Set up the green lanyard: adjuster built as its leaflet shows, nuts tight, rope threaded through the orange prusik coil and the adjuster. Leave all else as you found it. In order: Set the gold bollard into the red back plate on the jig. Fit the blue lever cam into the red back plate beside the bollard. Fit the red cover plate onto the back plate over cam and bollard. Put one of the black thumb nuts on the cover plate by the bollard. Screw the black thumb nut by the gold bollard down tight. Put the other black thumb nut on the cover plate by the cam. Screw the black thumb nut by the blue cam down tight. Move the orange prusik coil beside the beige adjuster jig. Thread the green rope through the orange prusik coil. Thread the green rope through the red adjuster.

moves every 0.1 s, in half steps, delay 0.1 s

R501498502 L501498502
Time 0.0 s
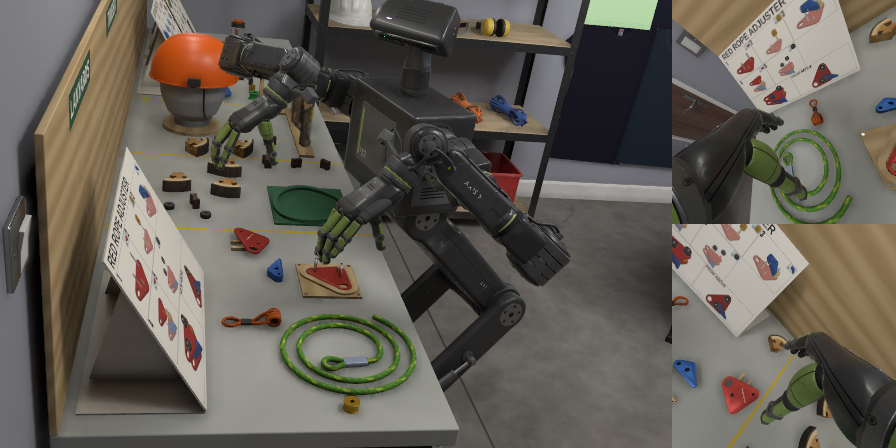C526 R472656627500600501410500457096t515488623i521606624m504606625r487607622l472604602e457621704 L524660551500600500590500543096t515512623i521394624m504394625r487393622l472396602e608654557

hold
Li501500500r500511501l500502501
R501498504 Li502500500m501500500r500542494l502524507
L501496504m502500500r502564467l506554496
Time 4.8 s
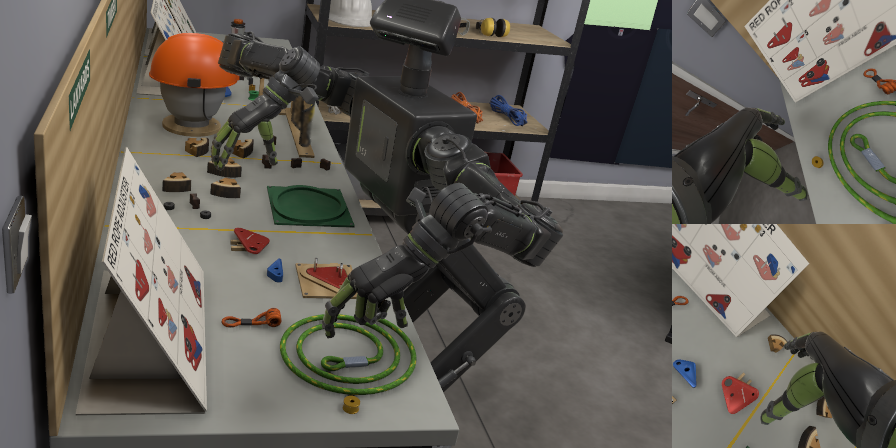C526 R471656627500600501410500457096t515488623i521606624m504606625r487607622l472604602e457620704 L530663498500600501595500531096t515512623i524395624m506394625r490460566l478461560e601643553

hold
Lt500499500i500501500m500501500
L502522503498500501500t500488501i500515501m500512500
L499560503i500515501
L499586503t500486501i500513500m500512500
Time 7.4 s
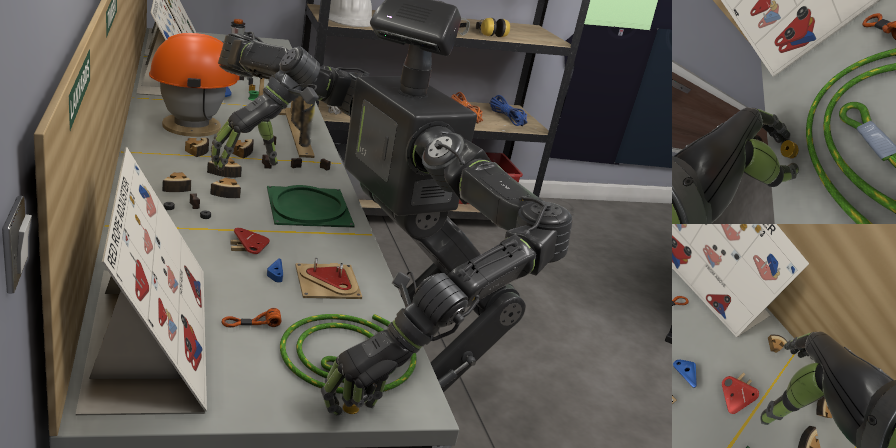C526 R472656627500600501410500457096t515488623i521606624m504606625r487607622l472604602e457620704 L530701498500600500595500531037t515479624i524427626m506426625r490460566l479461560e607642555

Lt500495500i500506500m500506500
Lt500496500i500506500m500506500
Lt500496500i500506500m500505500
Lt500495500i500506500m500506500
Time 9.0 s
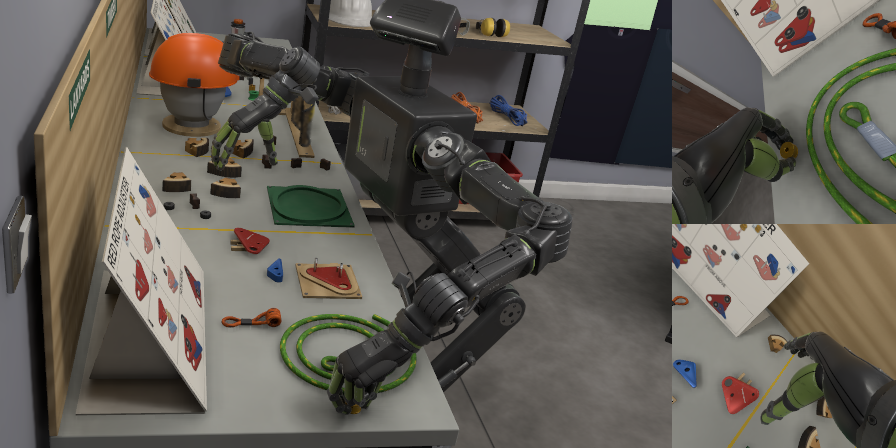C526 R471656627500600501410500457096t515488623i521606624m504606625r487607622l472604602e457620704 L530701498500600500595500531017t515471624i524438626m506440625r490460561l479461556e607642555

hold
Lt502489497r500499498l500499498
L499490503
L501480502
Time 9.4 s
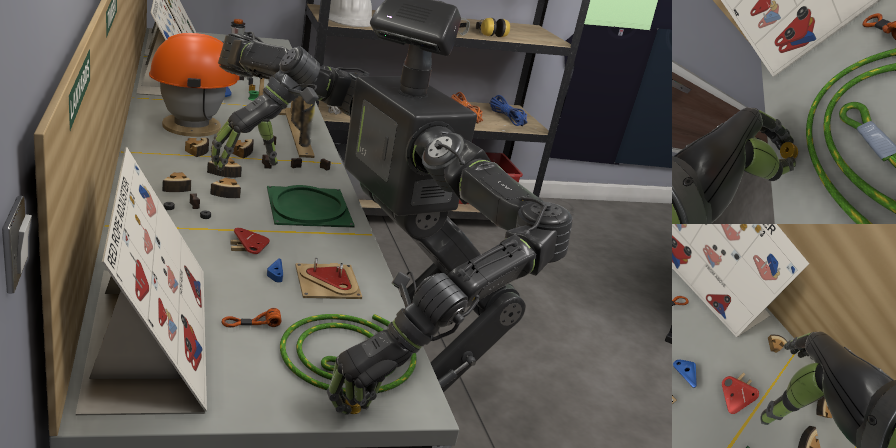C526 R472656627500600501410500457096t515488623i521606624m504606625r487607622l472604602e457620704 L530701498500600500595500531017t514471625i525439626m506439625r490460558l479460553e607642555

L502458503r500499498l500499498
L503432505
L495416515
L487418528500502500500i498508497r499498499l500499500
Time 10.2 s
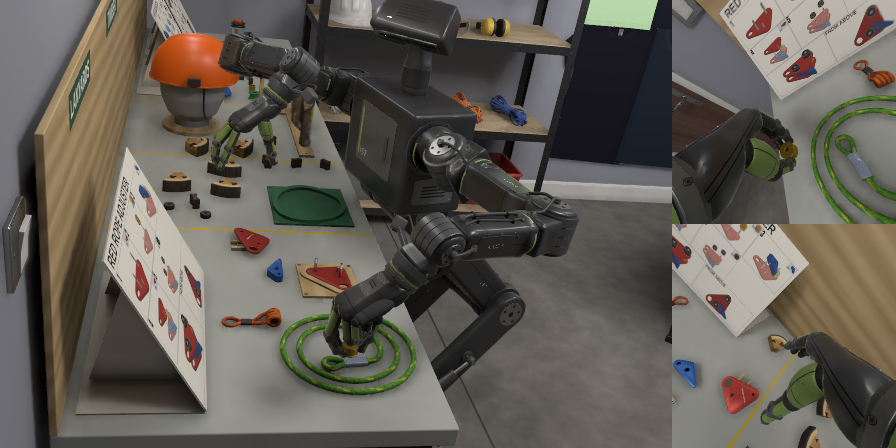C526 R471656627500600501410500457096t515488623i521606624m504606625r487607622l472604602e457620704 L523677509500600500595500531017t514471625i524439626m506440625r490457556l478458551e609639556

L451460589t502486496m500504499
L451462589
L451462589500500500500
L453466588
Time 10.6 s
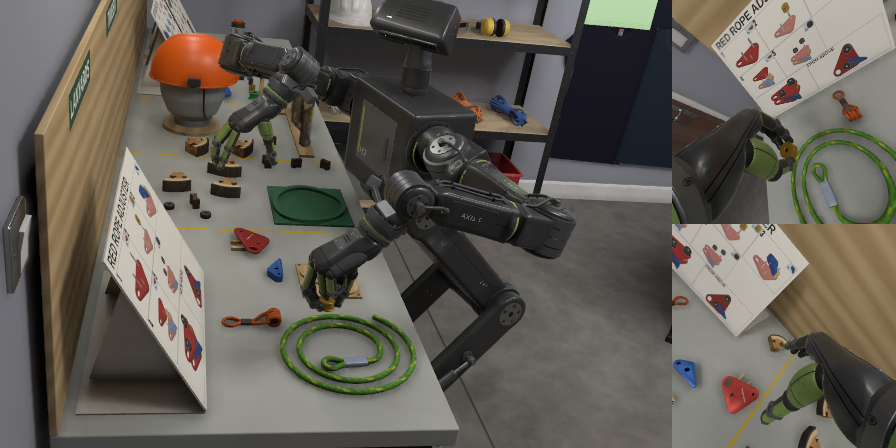C526 R471656627500600501410501457096t515488623i521606624m504606625r487607622l472604602e457620704 L513669528500600500595500531017t514471624i524439626m506439625r490457556l478458551e604642554

L451468589e445524481
L449472590e434526483
L449474590e425522484
L450478592501500497500e417518487
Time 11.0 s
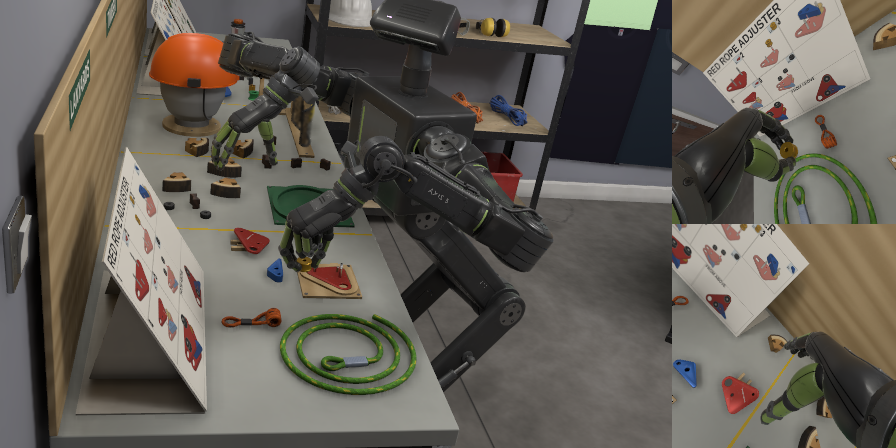C526 R471656627500600501410500457096t515488623i521606624m504606625r487607622l472604602e457620704 L501662546500600500595500531017t514471624i524439626m506439625r490457556l478458551e591648551

L449480593
L449482593
L448486592500502500500
L448486592
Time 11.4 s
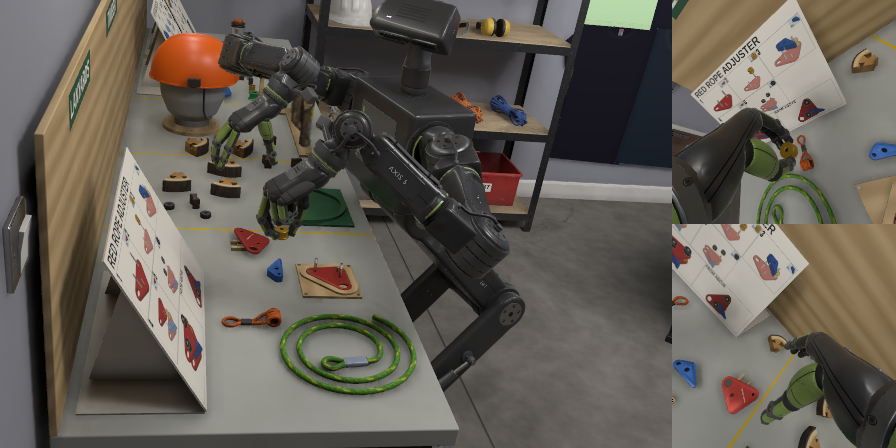C526 R471656627500600501410500457096t515488623i521606624m504606625r487607622l472604602e457620704 L490658566500600500595500531017t514471624i524439626m506439625r490457556l478458551e571650550

L449488593
L449486593
L462488570
L483494533
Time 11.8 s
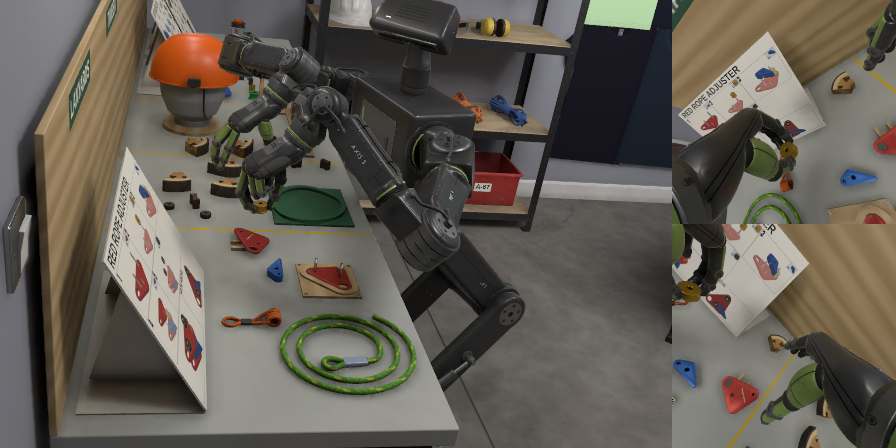C526 R471656627500600501410500457096t515488623i521606624m504606625r487607622l472604602e457620704 L479656585500600500595500530017t514471624i524439626m506439625r490457556l478458551e551650554

hold
L504498499500500500500
hold
Lt503487497i498511497
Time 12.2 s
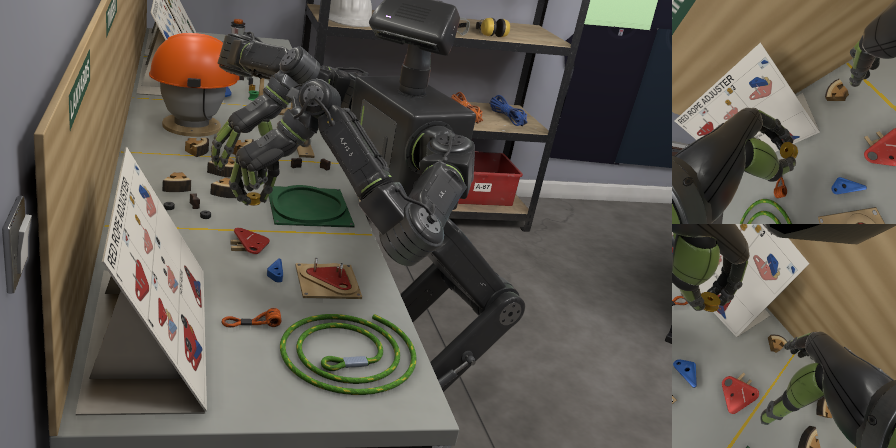C526 R472656627500600501410500457096t515488623i521606624m504606625r487607622l472604602e457620704 L478656587500600500595500530017t514471624i524439626m506439625r490457556l478458551e550650554

B497498497
B488493488
B476486475
B465479464
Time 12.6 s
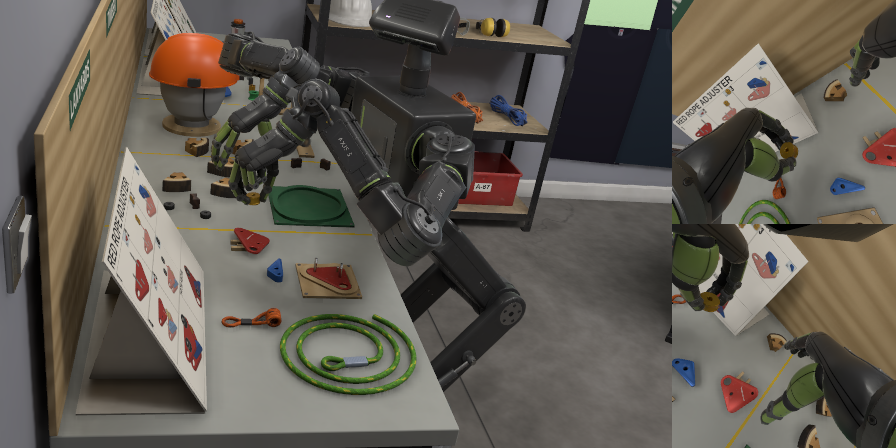C526 R472656631501600501409501459096t515488623i521606624m504606625r487607622l472604602e461620713 L477657591501600501596499528017t515471625i524439626m506440625r490457556l478458551e549649559

B456474455
B449470449
B446469445
B446469445
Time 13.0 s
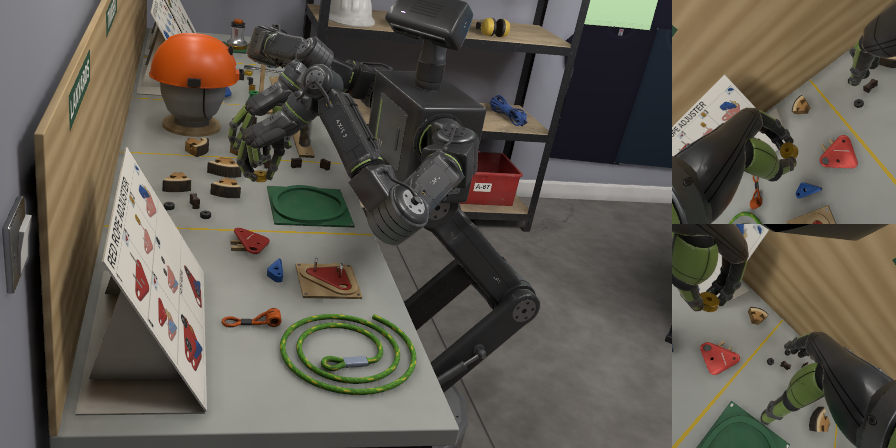C526 R479655664500600500404500472096t515488623i521606624m504606625r487607622l472604602e481620747 L479656623500600500599500514017t515471625i524439626m506440625r490457556l478458551e545649582

B449471448
B454474453
B463478461
B473484472
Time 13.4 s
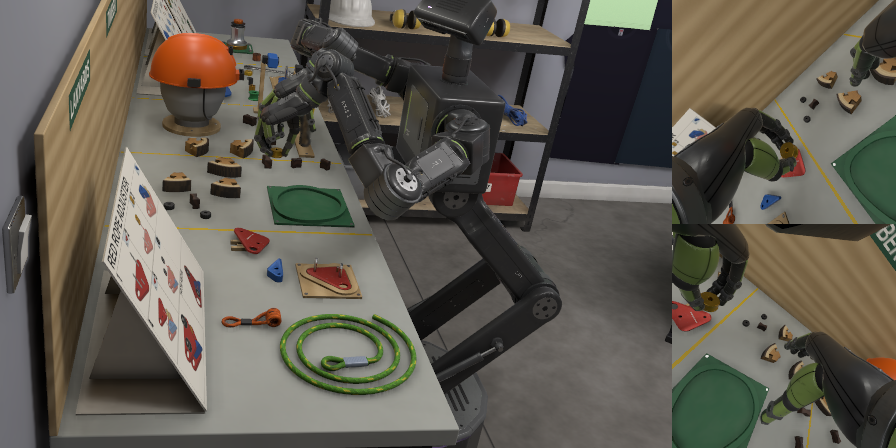C526 R492655696500600500401500487096t515488623i521606624m504606625r487607622l472604602e504620775 L486655656500600500600500500017t515471625i524439626m506440625r490457556l478458551e545650603

B485491484
hold
hold
Lt502487496m501503499
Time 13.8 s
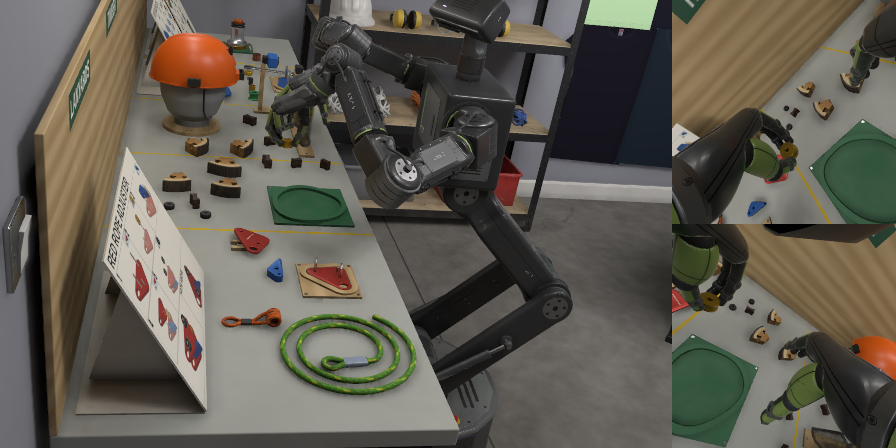C526 R496655704500600500400500491096t515488623i521606624m504606625r487607622l472604602e509620781 L488656664500600500600500496017t515471625i524439626m506440625r490457556l478458551e545650608

hold
hold
hold
hold
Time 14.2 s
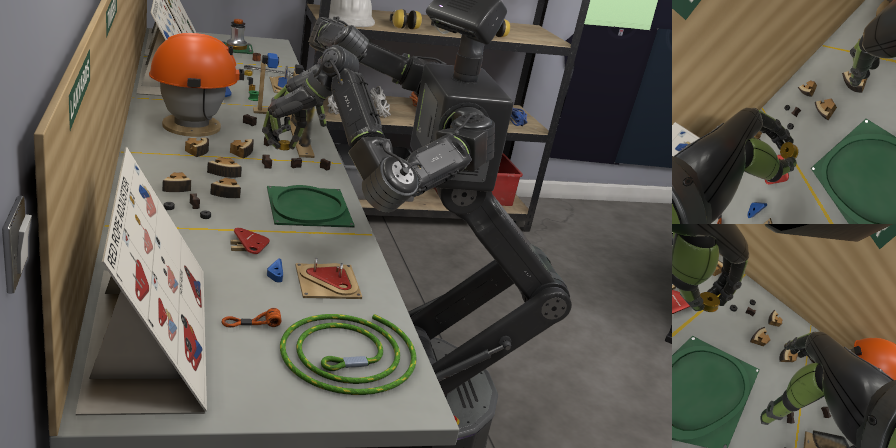C526 R496656703500600501400500491096t515488623i521606624m504606625r487607622l472604602e509620781 L488656664500600500600500496017t515471624i524439626m507440625r490457556l478458551e545650608

hold
hold
R503506502e500508500 L503506502e500508500
R503522502e500524500 L503520502e500524500
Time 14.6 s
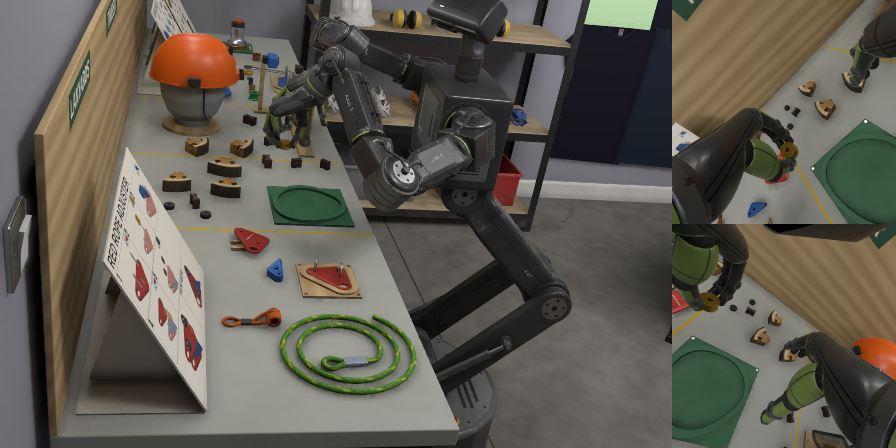C526 R496656703500600501400500491096t515488623i521606624m504606625r487607622l472604602e509621781 L488656663500600500600500496017t515471624i524439626m507440625r490457556l478458551e545650608

R502538504e500540500 L503536502e500540500
R500548503e499548502 L502548501e501548498
R500552503e497550500 L500552503e504550498
R503542502e498542499 L500542503e501542498
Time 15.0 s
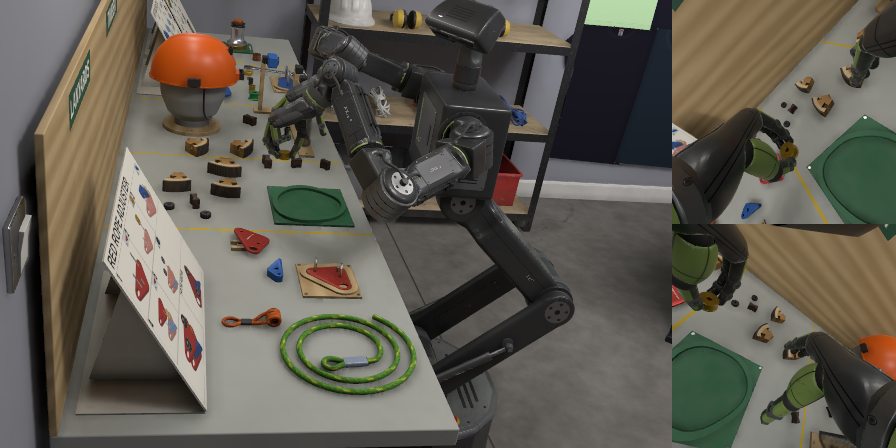C526 R496665703500600501400501491096t515488623i521606624m504606625r487607622l472604602e509630781 L488665663500600500600500496017t515471624i524439626m507440625r490457556l478458551e545660607

R503534502e500538500 L502534504e500538500
R503528502e501536498 L503528502e497536500
R502516501e501526498 L503516502e495526504
R502504501
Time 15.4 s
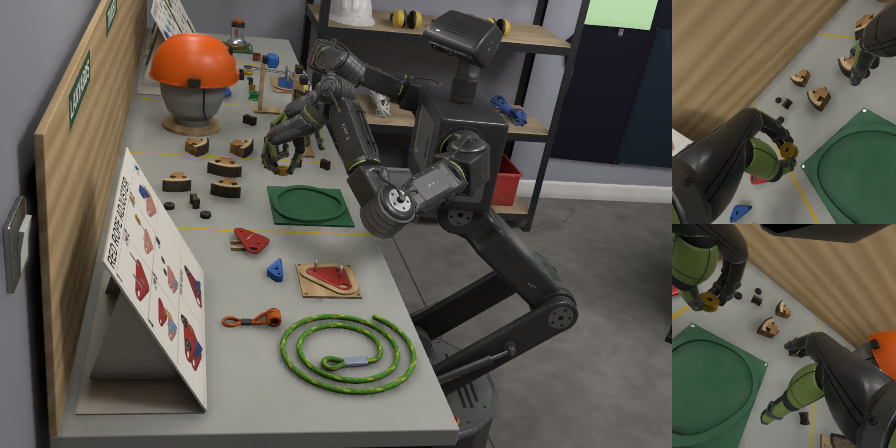C526 R496673703500600501400501491096t515488623i521606624m504606625r487607622l472604602e509638781 L488673664500600500600500496017t515471624i524439626m507440625r490457556l478458551e545667608

hold
hold
hold
R501496508
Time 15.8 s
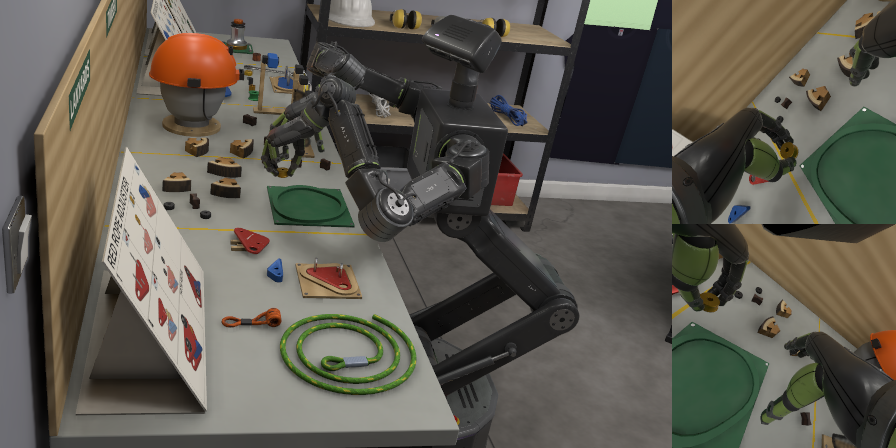C526 R496673703500600501400500491096t515488623i521606624m504606625r487607622l472604602e509638781 L488673664500600500600500496017t515471624i524439626m507440625r490457556l478458551e545667608

R501480543e515468544
R502462581499502502500e532440584
R502450601499504502500e536452599
R502450601e532480591
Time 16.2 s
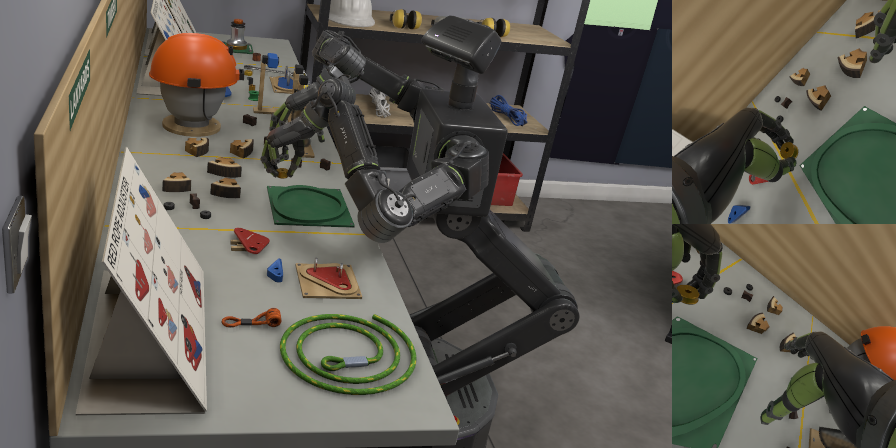C526 R496666717499600500400499492096t515488623i521606624m504606625r487607622l472604602e514629796 L488673664500600500600500496017t515471624i524439626m507440625r490457556l478458551e545667608

R502454598501502498500
R502456598501504498500e543488589
R500458600500504500500e553484589
R502462601e554496588
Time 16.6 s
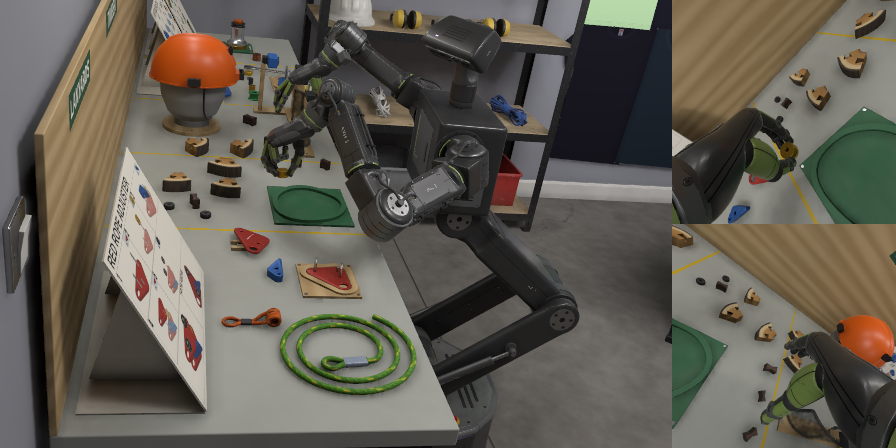C526 R495657738500600500400500494096t515488623i521606624m504606625r487607622l472604602e523627815 L488673664500600500600500496017t515471624i524439626m507440625r490457556l478458551e545667608

R502466604500504500500
R501470606
R500474604500504500500
R501478606
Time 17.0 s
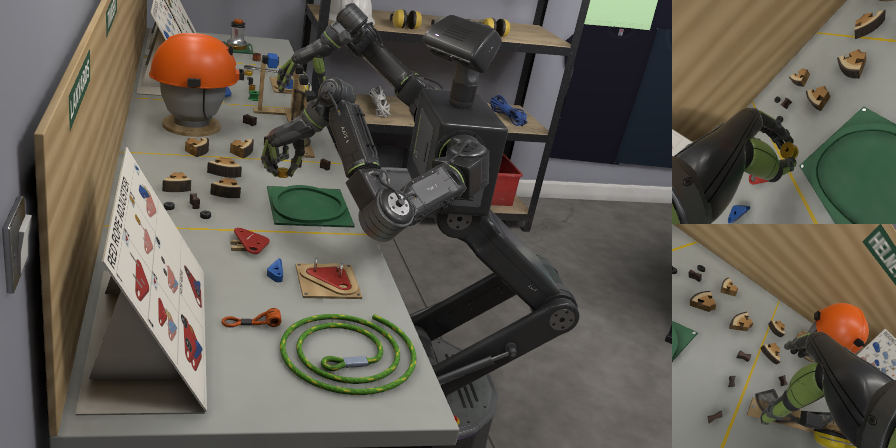C526 R495651760500600499400500497096t515488623i521606624m504606625r487607622l472604602e534631832 L488673664500600500600500496017t515471624i524439626m507440625r490457556l478458551e545667608

R501480606500504500500
R501482606
R501484606503504500500
R502486598 L503498492500498500500
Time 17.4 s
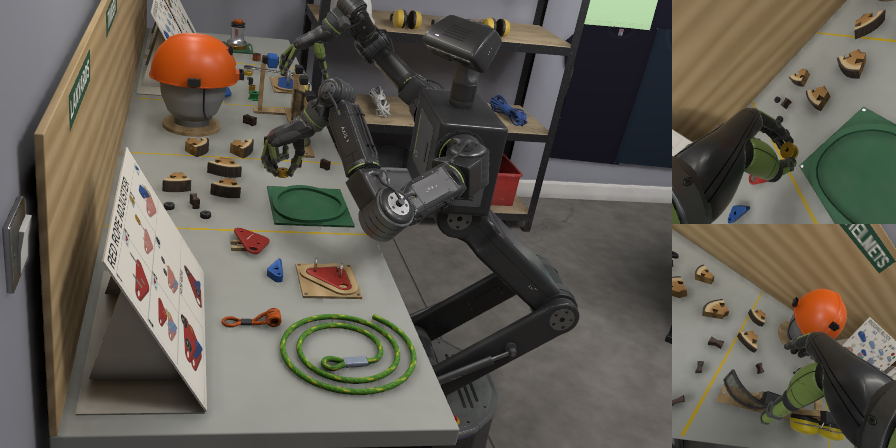C526 R495648780500600499400500499096t515488623i521606624m504606625r487607622l472604602e543637841 L488673664500600500600500496017t515471624i524439626m507440625r490457556l478458551e545667608

R502490561500502500500 L517498458500488500500e537484470
R503496522e517500508 L531500418500476500500e571480445
Re506496502 L539502397500470500500e585488443
L542504394500470500500
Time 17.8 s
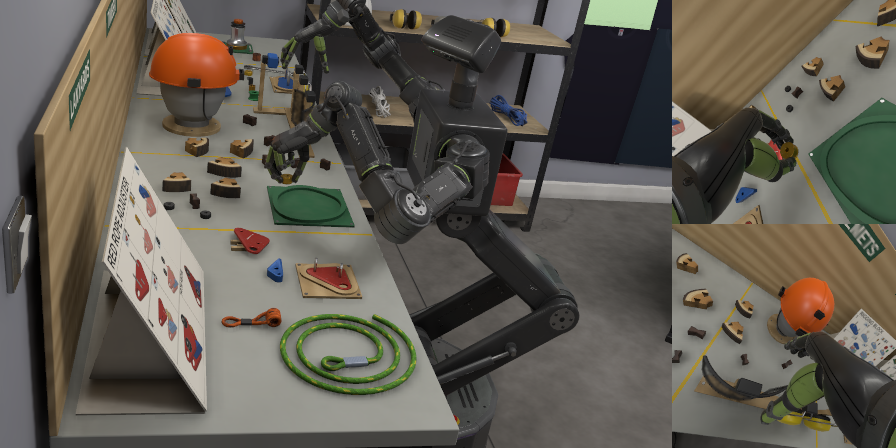C526 R495646791500600499400500500096t515488623i521606624m504606625r487607622l472604602e551641847 L493673650500600500599500510017t515471624i524439626m507440625r490457556l478458551e557664599

L539508397500470500500
L537512400500470500500
R500498500 L537520403500470500500
L537524403498470499500
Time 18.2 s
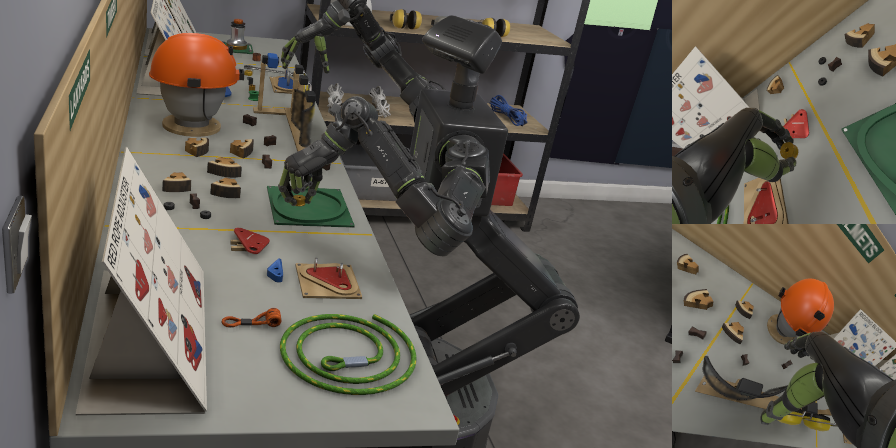C526 R495646791500600500400500500096t515488623i521606624m504606625r487607622l472604602e550641847 L501677628500600501595500532017t515471624i524439626m507440625r490457556l478458551e577663592

L536528402498472499500
L536532402500472500500
L534534403500472500500
L533532412499474502500
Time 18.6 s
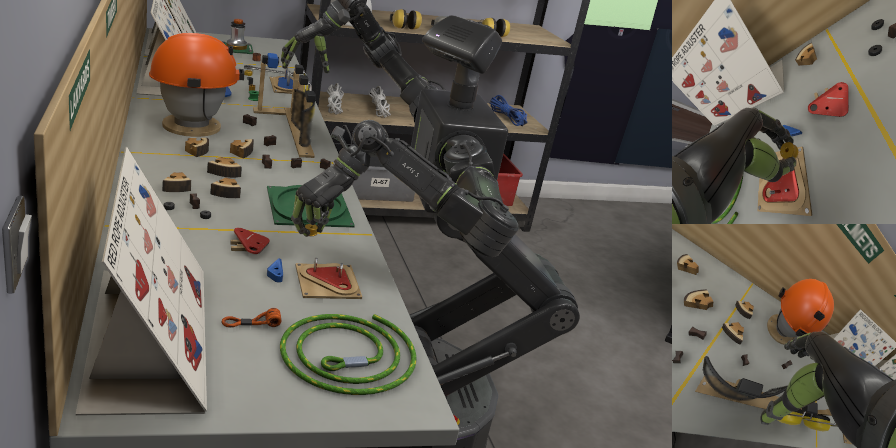C526 R495646791500600500400500500096t515488623i521606624m504606625r487607622l472604602e550641847 L509684606501600501586499551017t515471624i524439626m507440625r490457556l478458551e598658590

L521518446499482502500
L507504480
hold
hold
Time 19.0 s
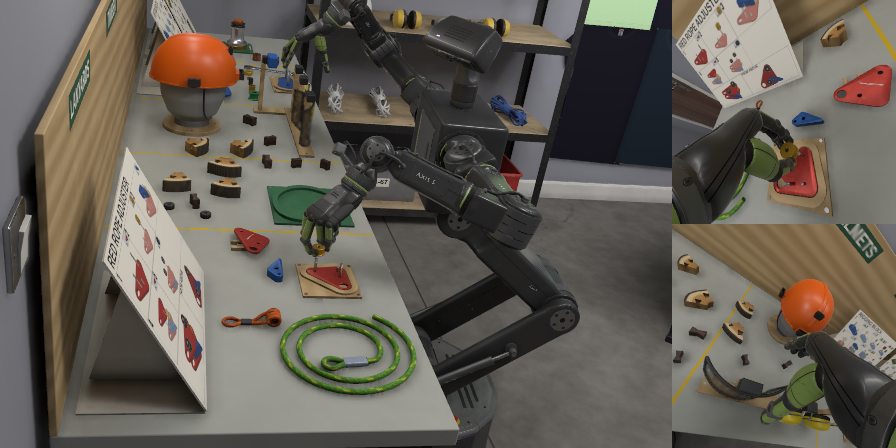C526 R495646791500600500400500500096t515488623i521606624m504606625r487607622l472604602e550641847 L512686599500600500582500558017t515471624i524439626m507440626r490457556l478458551e604655590

hold
hold
L499500502
hold
hold
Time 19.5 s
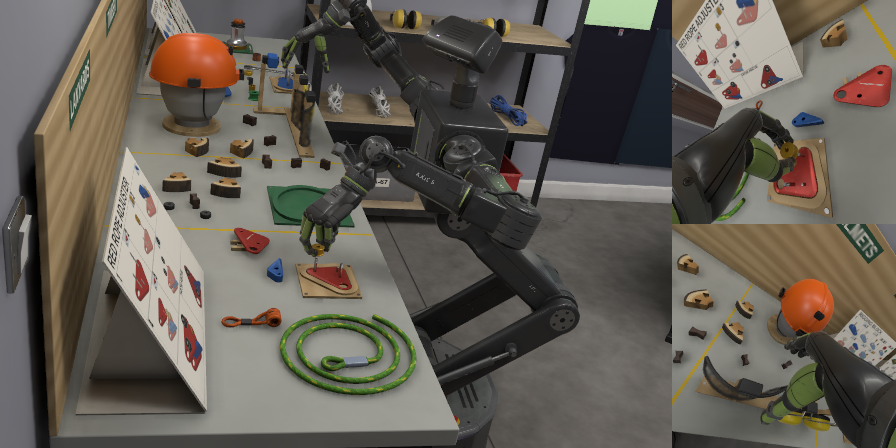C526 R495646791500600500400500500096t515488623i521606624m504606625r487607622l472604602e550641847 L511687599500600500582500557017t515471624i524439626m507440625r490457556l478458551e603656590

hold
L499502502
L499506502
L498510503502500501500
L499510502
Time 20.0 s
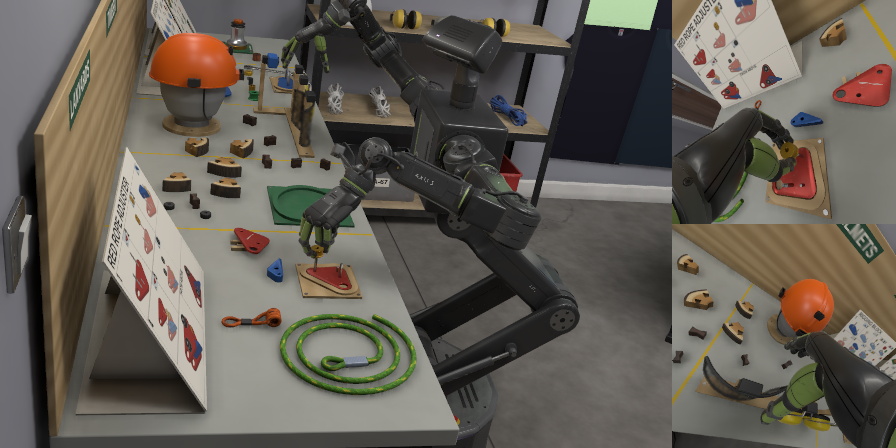C526 R495646791500600500400500500096t515488623i521606624m504606625r487607622l472604602e550641847 L511688599500600500582500557017t515471624i524439626m507440626r490457556l478458551e603656590

L499510502
L500508500
L500508500
L500510500
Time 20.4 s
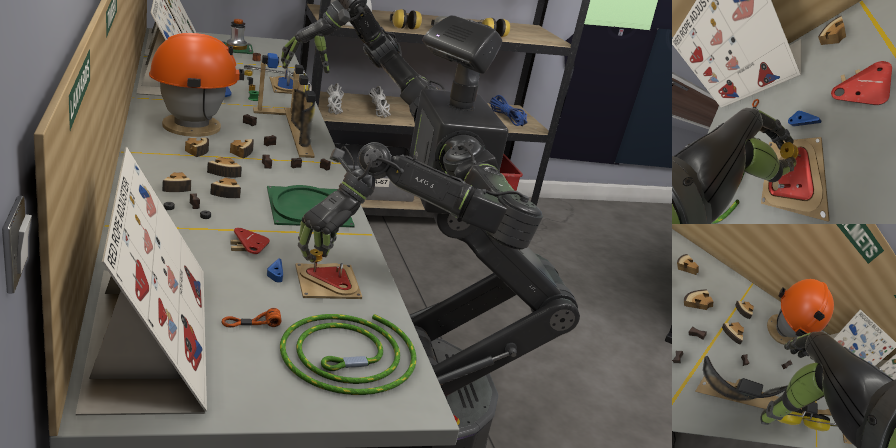C526 R495646791500600500400500500096t515488623i521606624m504606625r487607622l472604602e550641847 L511690599499600501582500557017t515471624i524439626m507440625r490457556l478458551e604655590

L499510502
L500510500
L500510500
L500510500
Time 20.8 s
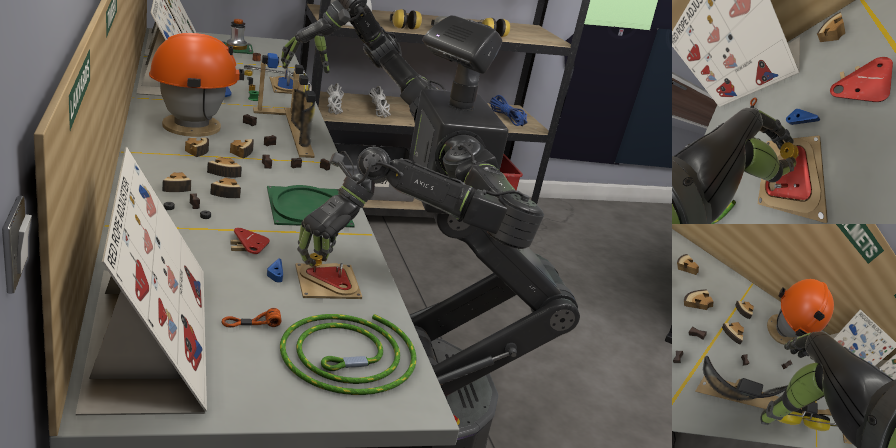C526 R495646791500600500400500500096t515488623i521606624m504606625r487607622l472604602e550641847 L511693600499600501582500557017t515471624i524439626m507440625r490457556l478458551e605655590

L499508502
L499508502t503487497
L500510500
L500510500
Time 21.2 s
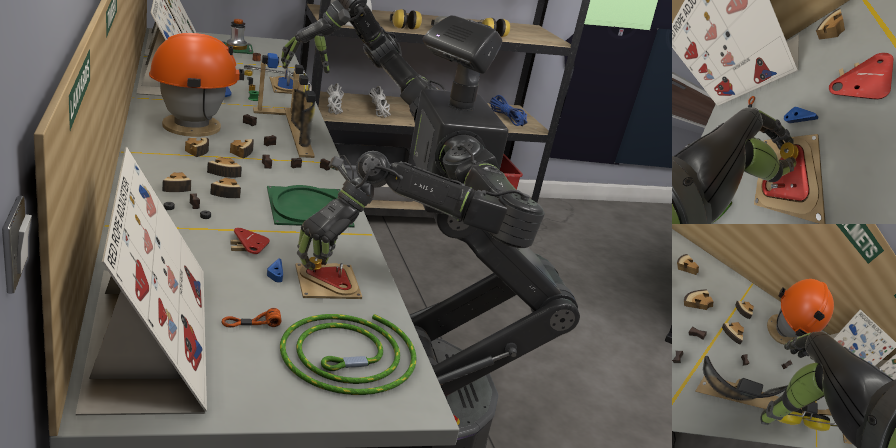C526 R495646791500600500400500500096t515488623i521606624m504606625r487607622l472604602e550641847 L511695600499600501582500557017t515472624i524439626m507440625r490457556l478458551e605654590

L499510502
L499510502
L500510500
L498510499
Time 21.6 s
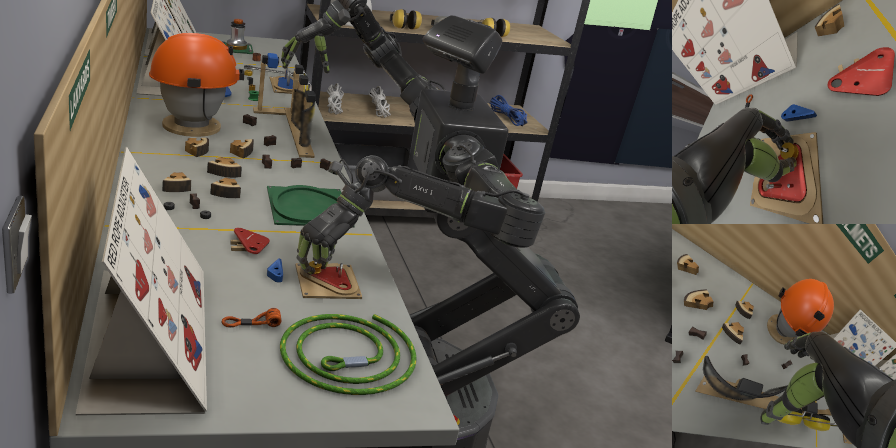C526 R495646791500600500400500500096t515488623i521606624m504606625r487607622l472604602e550641847 L511697600499600501582500557017t515472625i524440626m507440625r490457556l478458551e606654591

L499510502
L500498500
hold
hold
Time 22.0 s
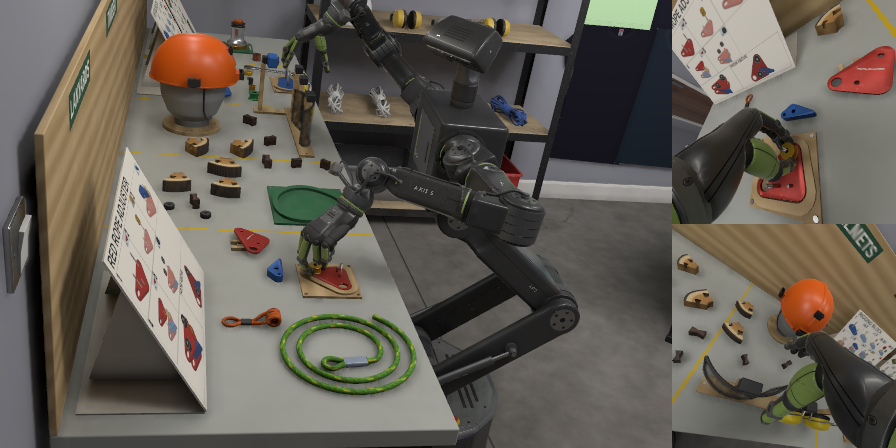C526 R495646791500600500400500500096t515488623i521606624m504606625r487607622l472604602e550641847 L511697599499600501582500557017t515472625i524440626m507440625r490457556l478458551e606654591

L499500502
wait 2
Lt502488497i498508497m499502499
Lt501494499i499504499m500501500
Lt500501500i500499500m500499500
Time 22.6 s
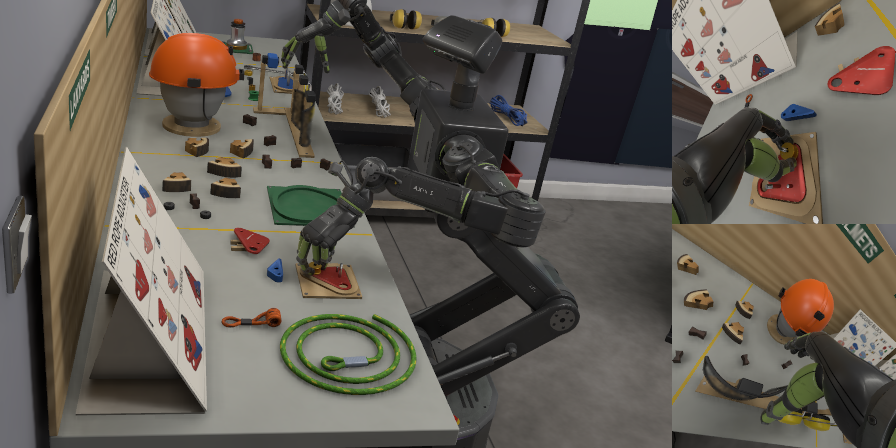C526 R495646791500600500400500500096t515488623i521606624m504606625r487607622l472604602e550641847 L511698600499600501582500557017t515472625i524440626m506440625r490457556l478458551e606654591

Lt500503500i500497500m501497500
Lt500504500i500496500m500495500
Lt500507500i500489500m500490500r500501502l500501501
Lt500507500i500491500r500502506l501502505
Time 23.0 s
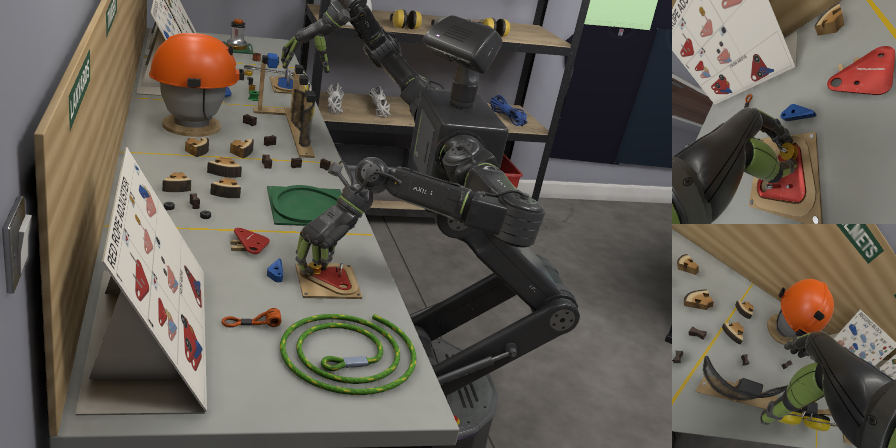C526 R495646791500600500400500500096t515488623i521606624m504606625r487607622l472604602e550641847 L511698600499600501582500557023t515475625i524437626m507437625r490457556l478458551e606654591

Lt500506499i500494499m500495500r500501505l500501503
Lt500501500r500501503l501502505
Lt500496500i500501500r500500502l500500503
Lm499500500r500500502l500500502
